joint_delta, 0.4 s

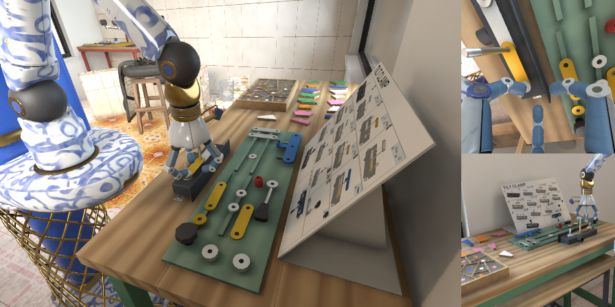R joints 1 21 5 118 5 46 51, 433 47 917, -8 9 -99, 63 -77 -12, 41, tips 0 -29 132, 24 14 132, -25 14 132. Torso joints 522. Base. Camera 704 -356 1246, -34 79 -52, 93 36 -6

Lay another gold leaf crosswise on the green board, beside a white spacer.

R503578457408588499672501t500500500i501500500m500500500 B500500500
